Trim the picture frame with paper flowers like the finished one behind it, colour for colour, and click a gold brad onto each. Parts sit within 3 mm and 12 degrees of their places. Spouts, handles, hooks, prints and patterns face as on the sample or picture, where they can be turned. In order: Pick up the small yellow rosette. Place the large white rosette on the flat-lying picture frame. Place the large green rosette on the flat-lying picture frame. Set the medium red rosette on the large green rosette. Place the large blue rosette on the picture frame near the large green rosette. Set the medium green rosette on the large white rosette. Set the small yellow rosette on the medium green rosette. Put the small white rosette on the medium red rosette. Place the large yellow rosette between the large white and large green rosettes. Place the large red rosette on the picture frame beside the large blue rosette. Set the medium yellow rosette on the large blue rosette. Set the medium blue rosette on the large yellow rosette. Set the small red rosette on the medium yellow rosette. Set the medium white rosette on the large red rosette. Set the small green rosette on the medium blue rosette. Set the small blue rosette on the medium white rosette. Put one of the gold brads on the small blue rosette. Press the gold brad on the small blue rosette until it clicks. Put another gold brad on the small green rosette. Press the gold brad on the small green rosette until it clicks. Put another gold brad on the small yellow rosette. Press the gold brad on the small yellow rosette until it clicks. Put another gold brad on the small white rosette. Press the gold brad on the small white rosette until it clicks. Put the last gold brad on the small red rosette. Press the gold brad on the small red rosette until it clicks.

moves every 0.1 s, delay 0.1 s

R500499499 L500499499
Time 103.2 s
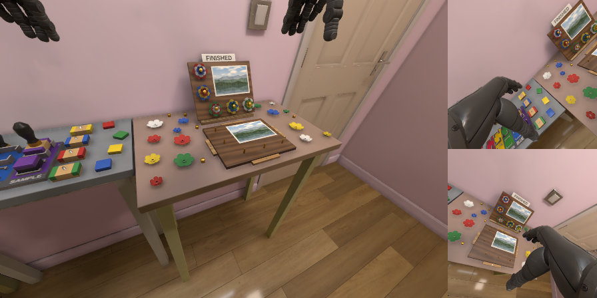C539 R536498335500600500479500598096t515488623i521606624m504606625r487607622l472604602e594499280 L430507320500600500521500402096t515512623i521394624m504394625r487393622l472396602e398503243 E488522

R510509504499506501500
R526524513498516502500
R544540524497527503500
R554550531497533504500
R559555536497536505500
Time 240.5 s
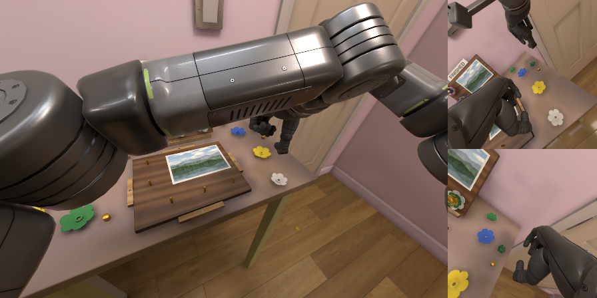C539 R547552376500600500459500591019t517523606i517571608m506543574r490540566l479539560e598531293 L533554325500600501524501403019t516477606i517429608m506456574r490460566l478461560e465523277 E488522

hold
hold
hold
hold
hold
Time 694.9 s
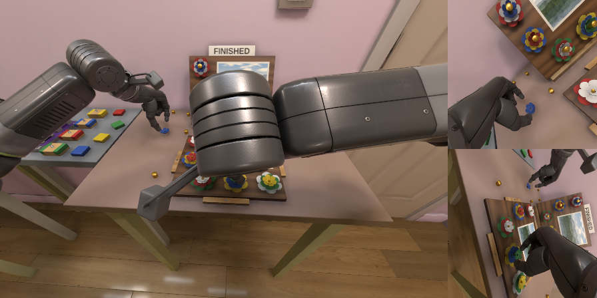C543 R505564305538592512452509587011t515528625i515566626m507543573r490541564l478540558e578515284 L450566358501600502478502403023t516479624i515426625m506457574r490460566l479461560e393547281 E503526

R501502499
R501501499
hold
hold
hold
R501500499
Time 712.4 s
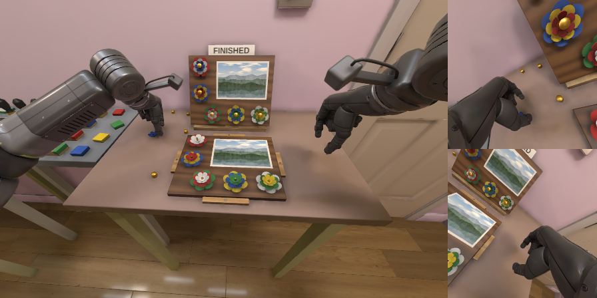C543 R555553319500600500502500600023t515521625i515573626m507544574r490540566l478539559e621528257 L448570358500600500519500402022t515479625i515427626m506457574r490460566l479461559e396546284 E503526

L498496497500506500500
L497495497500509500500
L496496496500513500500
L496496495500516500500
L496497494500517500500
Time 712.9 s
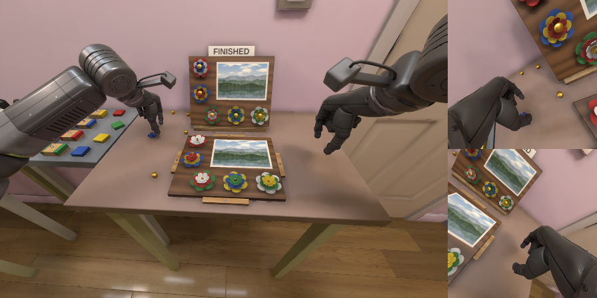C543 R555554319500600500502500600023t515521625i515573626m507544574r490540566l478539559e621529258 L447568357500600500503500400022t515479625i515427626m506457574r490460566l479461559e392547282 E503526

L495497494500518500500
L495498494500519500500
L495498495500519500500
L495498495500519500500
L495498494500519500500
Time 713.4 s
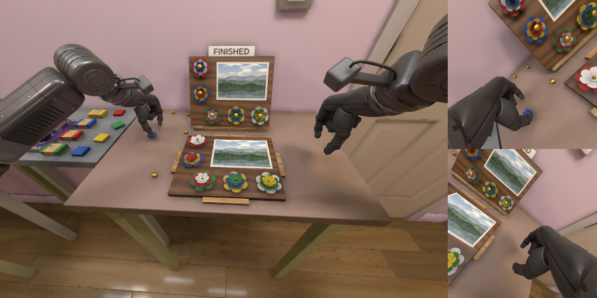C543 R555554320500600500502500600023t515521625i515573626m507544574r490540566l478539559e621529258 L444568355499600500471500404022t515479625i515427626m506457574r490460566l479461559e388549278 E503526

L495498494500518499500
L495499494500518499500
L496499494500519500500
L496500494500519500500e498500499
L496499495500518500500
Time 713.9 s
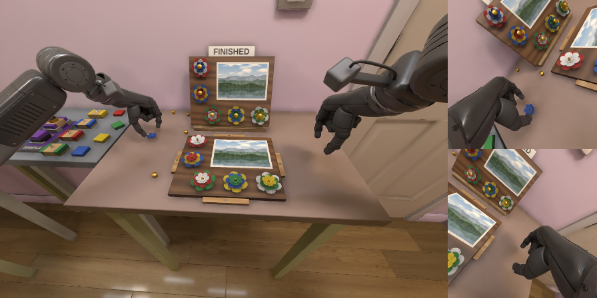C543 R555554320500600500502500600023t515521625i515573626m507544574r490540566l478539559e621529258 L442568352500600500440500420022t515479625i515427626m506457574r490460566l479461559e386550276 E503526

L495499495500517500500
L497498495500514500500
L497499496500511500500
L498499497500508500500
L499500498500505500500
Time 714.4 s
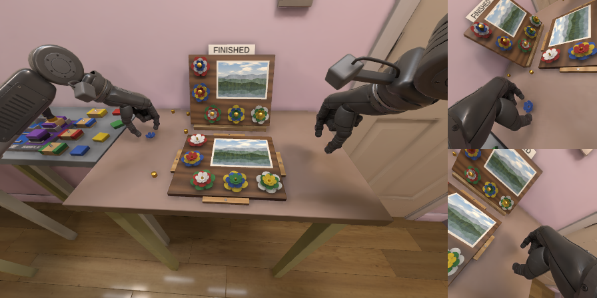C543 R555553319500600500502500600023t515521625i515573626m507544574r490540566l478539559e621528258 L440567350500600500422500437022t515479625i515427626m506457574r490460566l479461559e386550275 E503526

hold
hold
hold
hold
hold
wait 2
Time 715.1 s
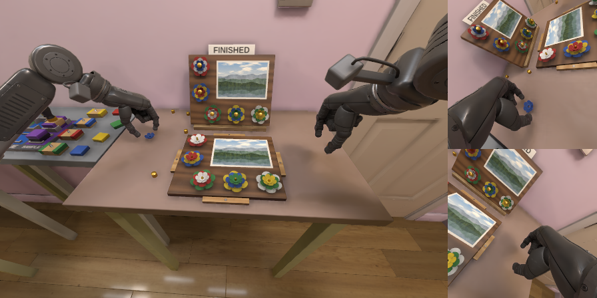C543 R555553319500600500502500600023t515521625i515573626m507544574r490540566l478539559e621528258 L440567350500600500420500440022t515479625i515427626m506457574r490460566l479461559e386550276 E503526

hold
hold
hold
hold
hold
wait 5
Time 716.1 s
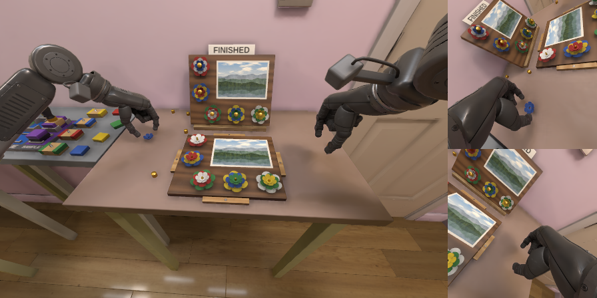C543 R555553319500600500502500600023t515521625i515573626m507544574r490540566l478539559e621528258 L440567350500600500420500440022t515479625i515427626m506457574r490460566l479461559e386550276 E503526

hold
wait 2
L499500497500501500500
L498502495
L498503495500501500500
L498504496500501500500
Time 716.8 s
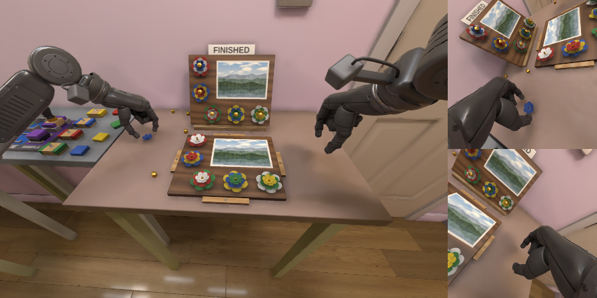C543 R555553319500600500502500600023t515521625i515573626m507544574r490540566l478539559e621528258 L439568349500600500420500440022t515479625i515427626m506457574r490460566l479461559e385551275 E503526

L499505497
L500506498t500496500i500504500
L500504499t500494500i500506500
L500502499i500506500
L500500498i500504499
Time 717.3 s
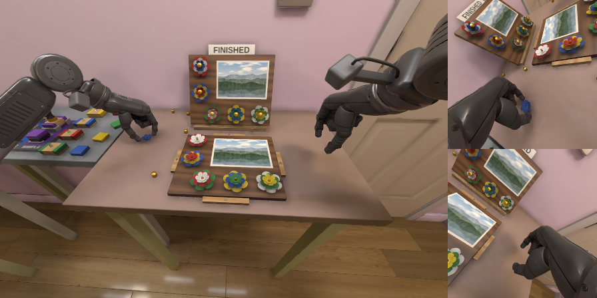C543 R555553319500600500502500600023t515521625i515573626m507544574r490540566l478539559e621528258 L439571349500600500419500441015t515474625i515432626m506457574r490460566l479461559e384552274 E503526

Lt500497499i500504499m500500498r500500499l500500499
L499499498t500499500m500499500r499500500l500501500
Lt500498500i500503500m500500499r500500499l500500499
Lt500498500m500500499r500499498l500500499
Lm500500498l501499498
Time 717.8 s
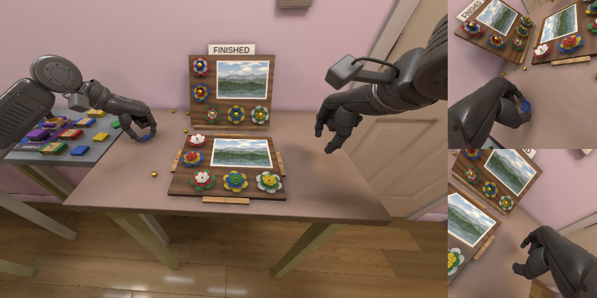C543 R555553319500600500502500600023t515521625i515573626m507544574r490540566l478539559e621528258 L439571348500600500419500441012t515473625i516435625m506457573r490460565l478461558e384552273 E503526

hold
Li500501500
hold
Lt500498500
Lm500500501
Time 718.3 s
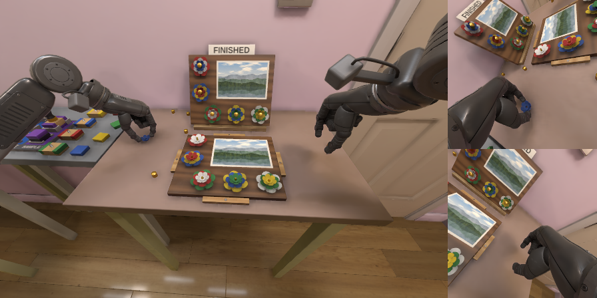C543 R555553319500600500502500600023t515521625i515573626m507544574r490540566l478539559e621529258 L439571348500600500419500441012t515473625i516435625m506457571r490459563l479460557e384552273 E503526

Lt500499500i499500500r500501501l500501501
L501498499
hold
L500497499m500500501
L500497499
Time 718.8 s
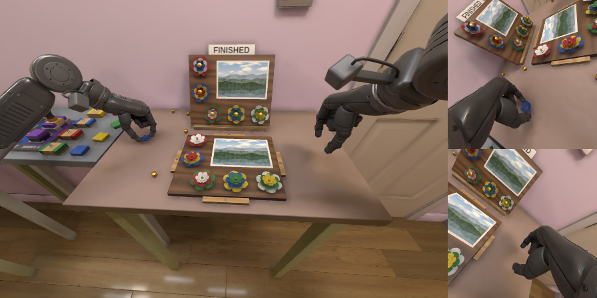C543 R555553319500600500502500600023t515521625i515573626m507544574r490540566l478539559e621528258 L439571348500600500419500441013t515474625i515435626m506457572r490460564l479461558e384552274 E503526

L500496499
L500495499t500498499
L500494499
L501493499i500502500r500500501
L501491499
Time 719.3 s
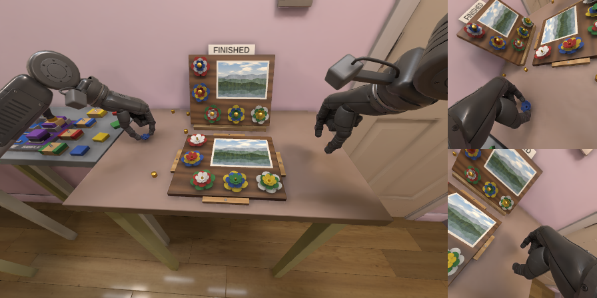C543 R555553319500600500502500600023t515521625i515573626m507544574r490540566l478539559e621528258 L439569348500600500419500441011t515472624i515435626m506457573r490460564l479461558e384552274 E503526

L500490499t500499500
L500491499
L500494499
hold
L500498499
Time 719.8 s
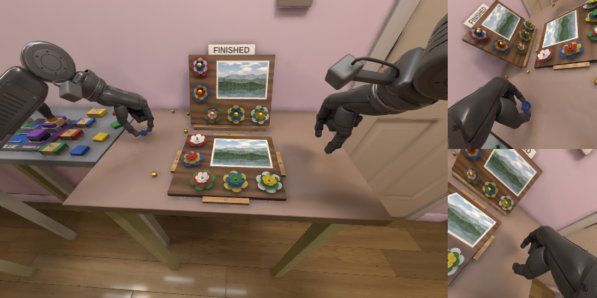C543 R555553319500600500502500600023t515521625i515573626m507544574r490540566l478539559e621528258 L439566348500600500419500441011t515472624i515435626m506457573r490460565l479461558e385550275 E503526

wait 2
L503498499500499500500
L505496498500497500500
L509494497500495500500
L513492497501492500500
L518490496501488500500
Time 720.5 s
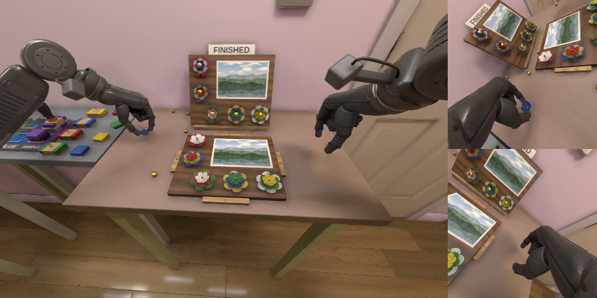C543 R555553319500600500502500600023t515521625i515573626m507544574r490540566l478539559e621528258 L441564348500600500422500437011t515472624i515435626m506457573r490460565l479461558e385550275 E503526

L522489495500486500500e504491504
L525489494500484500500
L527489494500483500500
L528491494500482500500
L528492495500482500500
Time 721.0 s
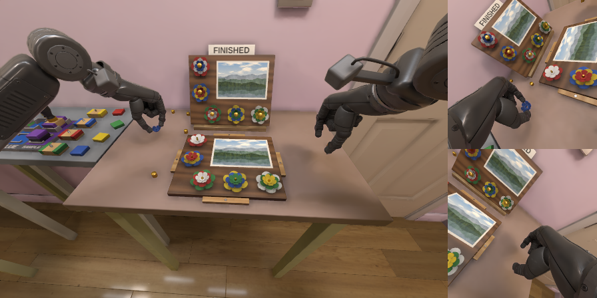C543 R555553319500600500502500600023t515521625i515573626m507544574r490540566l478539559e621528258 L453560346500600500442500418011t515472624i515435626m506457573r490460565l479461558e389545278 E503526

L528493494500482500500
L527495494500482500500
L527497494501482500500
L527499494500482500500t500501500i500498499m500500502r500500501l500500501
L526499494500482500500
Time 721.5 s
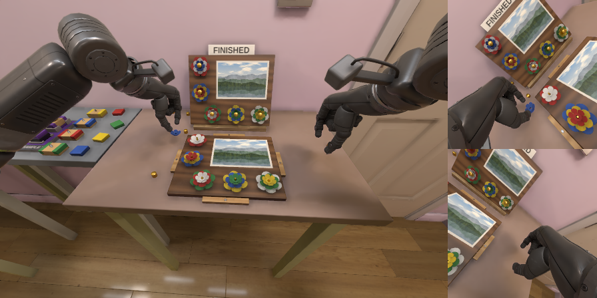C543 R555553319500600500502500600023t515521625i515573626m507544574r490540566l478539559e621528258 L467558343500600500471500404010t515472624i515436626m506457573r490460565l479461558e398541285 E503526

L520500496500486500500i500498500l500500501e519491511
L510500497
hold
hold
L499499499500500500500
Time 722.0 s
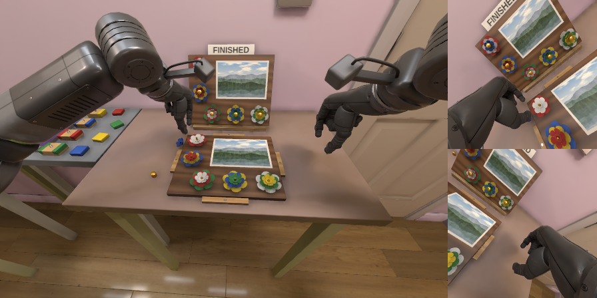C543 R555553319500600500502500600023t515521625i515573626m507544574r490540566l478539559e621528258 L474558342500600500486500401012t515473624i515434625m506457575r490460566l479461559e403538288 E503526

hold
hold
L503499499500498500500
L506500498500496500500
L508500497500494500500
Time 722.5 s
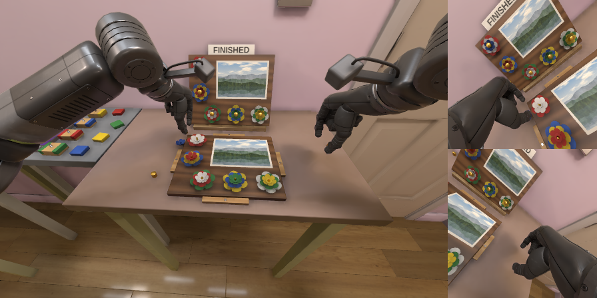C543 R555553319500600500502500600023t515521625i515573626m507544574r490540566l478539559e621528258 L475558342499600500488500401012t515473624i515434625m506457575r490460566l479461559e404538289 E503526

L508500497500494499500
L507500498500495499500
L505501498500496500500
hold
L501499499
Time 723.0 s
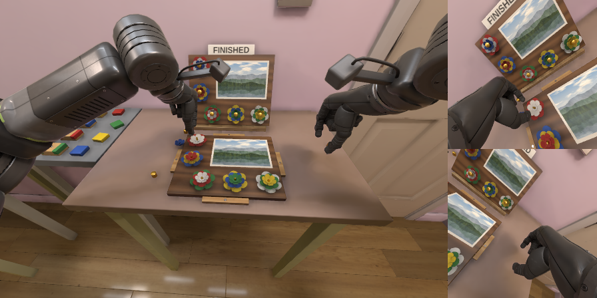C543 R555553319500600500502500600023t515521625i515573626m507544574r490540566l478539559e621528258 L478559341500600500497500400012t515473624i515434625m506457575r490460566l479461559e408538291 E503526

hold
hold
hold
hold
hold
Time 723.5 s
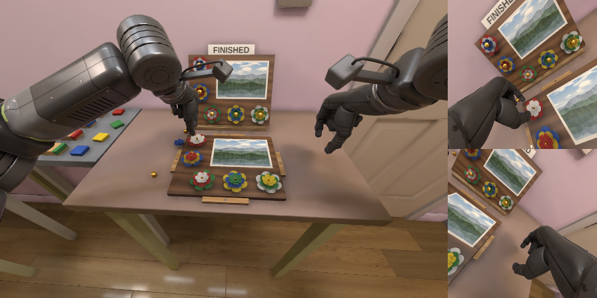C543 R555553319500600500502500600023t515521625i515573626m507544574r490540566l478539559e621528258 L479559341500600500497500400012t515473624i515434625m506457575r490460566l479461559e408538291 E503526

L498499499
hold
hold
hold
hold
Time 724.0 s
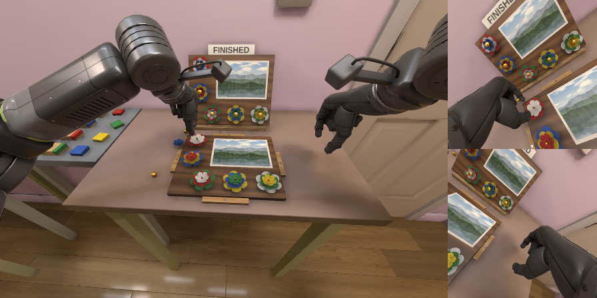C543 R555553319500600500502500600023t515521625i515573626m507544574r490540566l478539559e621528258 L478559341500600500497500400012t515473624i515434625m506457575r490460566l479461559e408538291 E503526

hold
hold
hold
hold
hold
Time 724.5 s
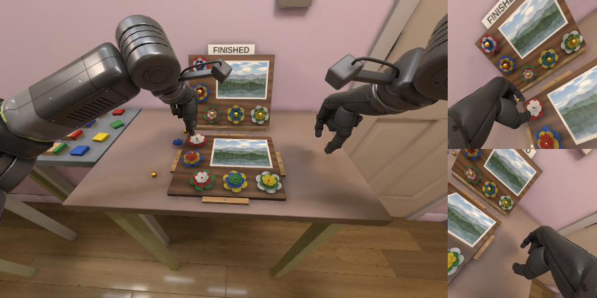C543 R555553319500600500502500600023t515521625i515573626m507544574r490540566l478539559e621528258 L478559341500600500497500400012t515473624i515434625m506457575r490460566l479461559e408538291 E503526

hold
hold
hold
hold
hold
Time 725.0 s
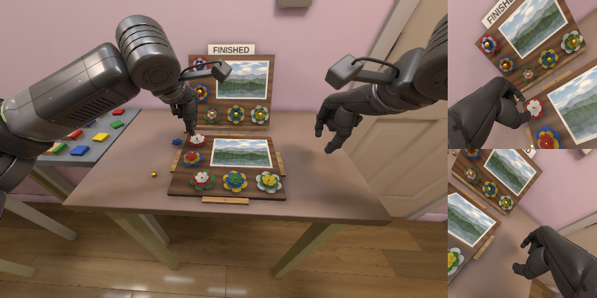C543 R555553319500600500502500600023t515521625i515573626m507544574r490540566l478539559e621528258 L478559341500600500497500400012t515473624i515434625m506457575r490460566l479461559e408538291 E503526

Lt500502501i500497501
Lt499512502i499491501
Lt500521502i499472501
Lt500532499i499468499
Lt501525498i500480499
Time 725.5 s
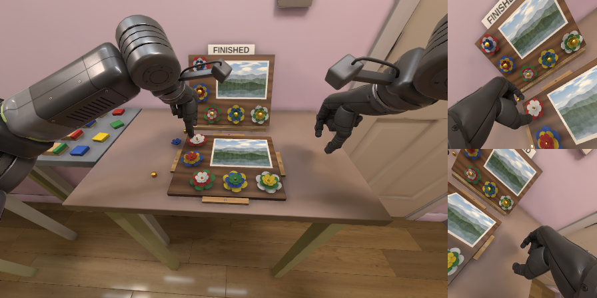C543 R555553319500600500502500600023t515521625i515573626m507544574r490540566l478539559e621528258 L478559341500600500497500400038t515488626i514414628m506457575r490460566l479461559e408538291 E503526

Li501487497
Lt500509498i501493498
hold
hold
hold
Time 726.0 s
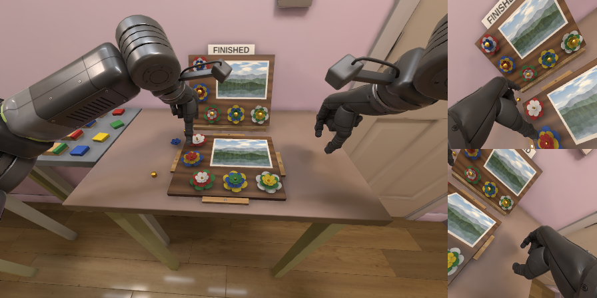C543 R555553319500600500502500600023t515521625i515573626m507544574r490540566l478539559e621528258 L478559341500600500497500400071t515512623i515395624m506457575r490460566l479461559e408538291 E503526

L499499499t500495501i500501500
L498500499500499500500t500489502i500506502
L497500499t500485501i500511502
L497501499501498500500t500487497i500515498
L496501500501498500500t500490492
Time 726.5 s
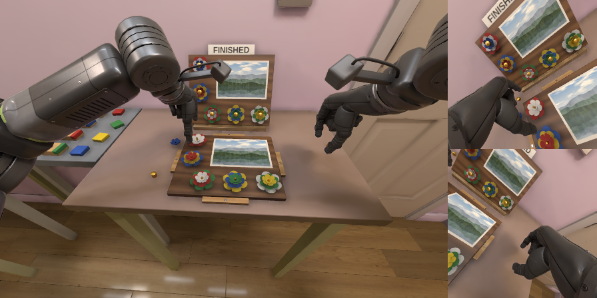C543 R555553319500600500502500600023t515521625i515573626m507544574r490540566l478539559e621528258 L477559341500600500499500400050t515497624i515407626m506457575r490460566l479461559e407538290 E503526

L495502500500497500500t500490485i500509490
L493502500500497500500t501491485i501510484
L492502500501496500500t501489490i501511487
L490503500501496500500t500495495i501510492
L490504500500495500500t500497498i500503498
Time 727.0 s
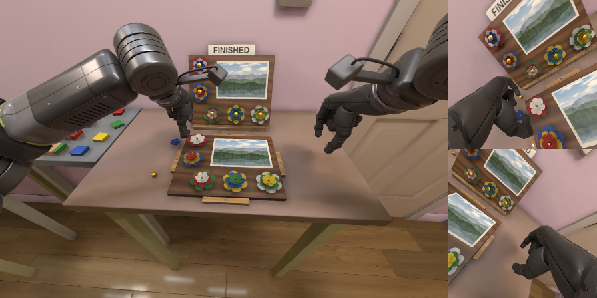C543 R555553319500600500502500600023t515521625i515573626m507544574r490540566l478539559e621528258 L474561342500600501505501400026t516481607i516425608m506457575r490460566l479461559e405539290 E503526

L489505500500495500500t500496500i500504500
L488505500501494500500t500499500i500501500m500500499r500500499
L487505500501493500500m500500498r500499498l500500499
L486506500501493500500t500498500i500501500m500499500r499500500l501500500
L486506501501493500500t500500499i500502500m500499500
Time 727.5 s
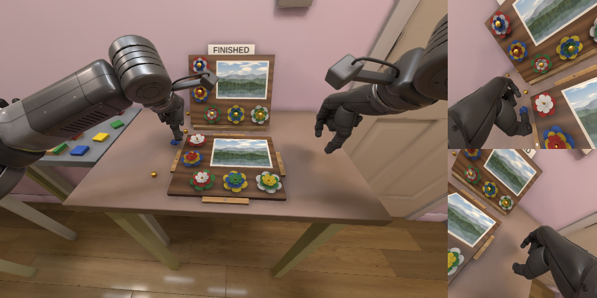C543 R555553319500600500502500600023t515521625i515573626m507544574r490540566l478539559e621528258 L468564342500600502516502401022t516480606i517428608m506457573r490460565l479461559e402541288 E503526

L485507501501493500500t500499500i500501500m500500501r500500501l500500501
L486506501500493500500t500499500i500501500
L487505500500494500500i500501499m500500498r500500499l500500499e495500497
L489504500501495501500t501499500i500500499m499500500r500500501l501500500
L490504500501495500500i500499500m500500501r500500501
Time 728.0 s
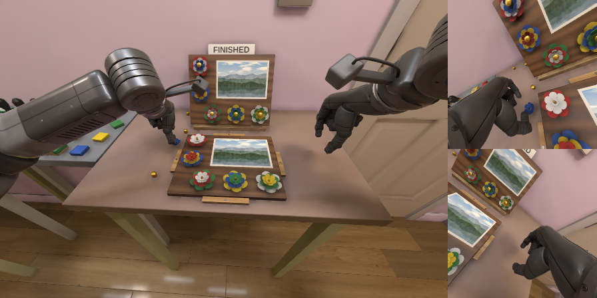C543 R555553319500600500502500600023t515521625i515573626m507544574r490540566l478539559e621529258 L461567343499600503527503404020t516478606i517430607m506456573r490460565l479461559e399542286 E503526

L491503500501495500500r500500501
L492503500500496500500
L493502500500497500500
L494502500500497500500
L495501499
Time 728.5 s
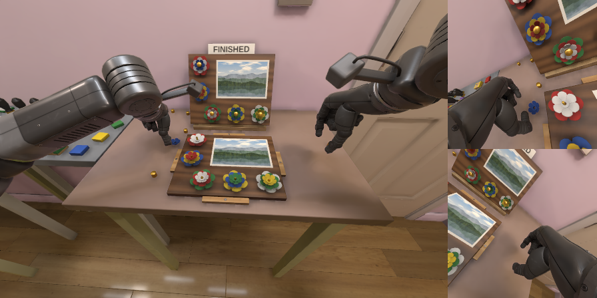C543 R555553319500600500502500600023t515521625i515573626m507544574r490540566l478539559e621528257 L458569343499600503534504406020t517477606i517429608m506456575r490460566l479461560e397543285 E503526

L496501499501498500500
hold
L499500499500499500500
hold
hold
hold
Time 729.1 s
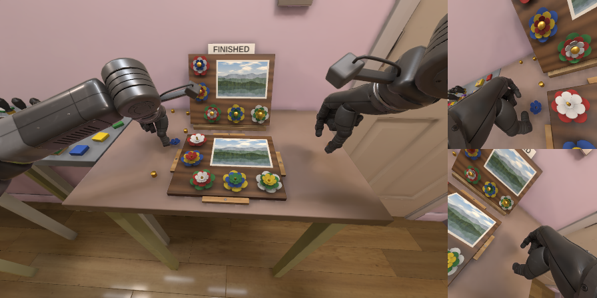C543 R555553319500600500502500600023t515521625i515573626m507544574r490540566l478539559e621528257 L457570343499600504536504407020t517477606i517429608m506456575r490460566l479461560e397543285 E503526

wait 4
L499499499
L500499499
L502499497500499500500
L505499496
L506499496500499501500
L504498496
L501498497500499500500
